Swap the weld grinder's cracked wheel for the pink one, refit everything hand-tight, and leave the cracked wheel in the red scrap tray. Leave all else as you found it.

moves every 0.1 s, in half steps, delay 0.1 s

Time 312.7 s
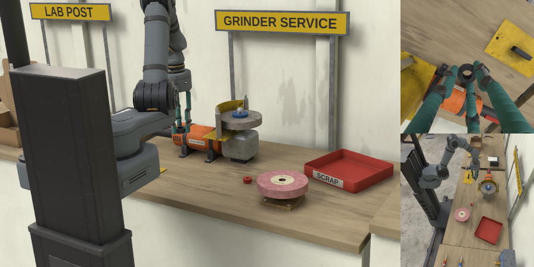C520 R470659696501600499420500440037e464545653

R503588500501538502500
R501584502502534499500
R500574500502528499500
R500554500500518500500
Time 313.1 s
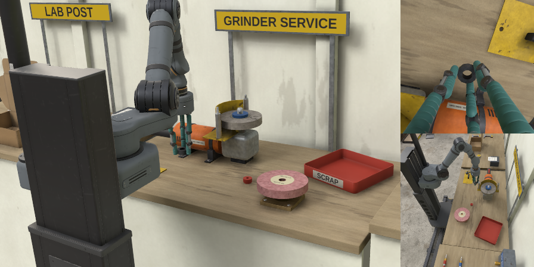C520 R470678696500600499407500464037e466554665

R502534499500508500500
R500524500
R499522498
R500514500
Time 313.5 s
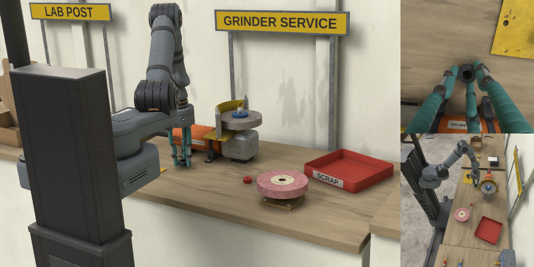C520 R470687696500600499404500472037e467560671

hold
hold
R500500500
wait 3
R500500500500500500534
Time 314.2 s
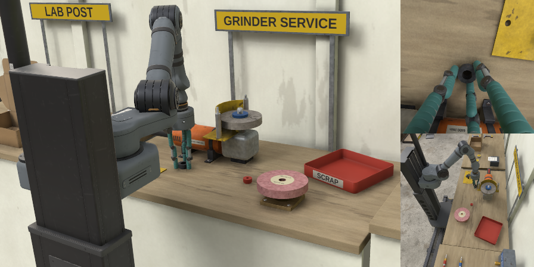C520 R470689696500600499404500472037e467561672

hold
hold
hold
hold
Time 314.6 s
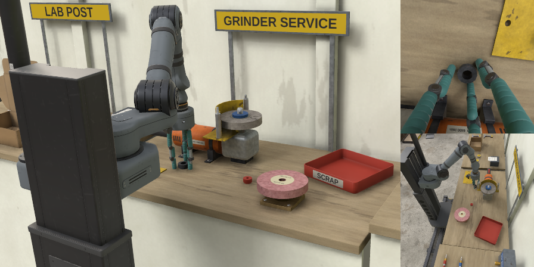C520 R470689696500600499404500472054e467561672

hold
hold
hold
R500488500
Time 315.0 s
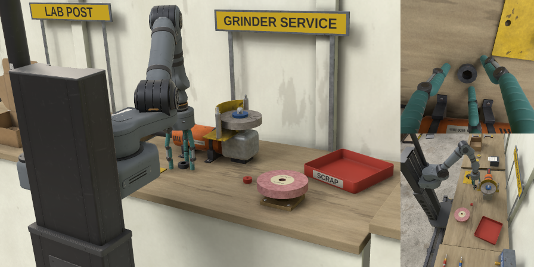C520 R470689696500600499404500472072e467561672

R500460500500504500500
R500430500500510500500
R500406500500516500500
R502396499500520500500
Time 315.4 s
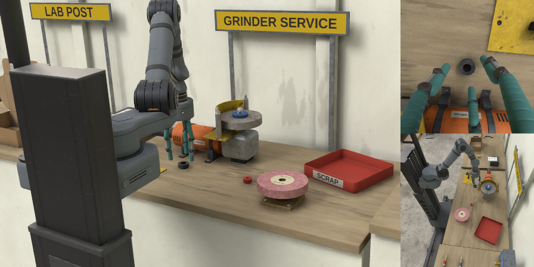C520 R470678696500600500403500477072e466555667

R500392500500522500500
R501390502498524501500
R506390501498524501500
R517394503498526501500
